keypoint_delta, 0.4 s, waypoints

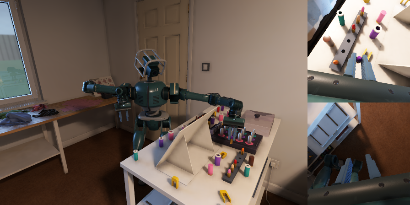R -227 472 1122, 6 98 -20, -96 0 -29, 33. L 429 496 858, -28 78 -56, -88 2 48, 14. Base. Camera 603, -1 30 96, 100 3 0

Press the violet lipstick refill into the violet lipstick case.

R500500500 L511467655482501521465502518 B500500500
